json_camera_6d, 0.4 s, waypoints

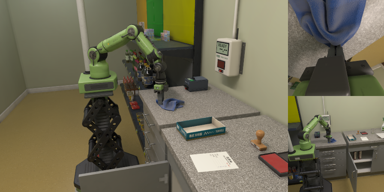R 106 39 1374, 5 94 33, -45 32 -84, 8. Camera 1383, -4 -94 -33
{"arm": {"position": [0.106, 0.039, 1.374], "rotation": [0.893, 0.107, -0.437, -0.447, 0.316, -0.837], "gripper": 0.008}}

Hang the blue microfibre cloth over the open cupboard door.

{"arm": {"position": [0.105, 0.030, 1.372], "rotation": [0.894, 0.114, -0.434, -0.446, 0.321, -0.835], "gripper": 0.008}}
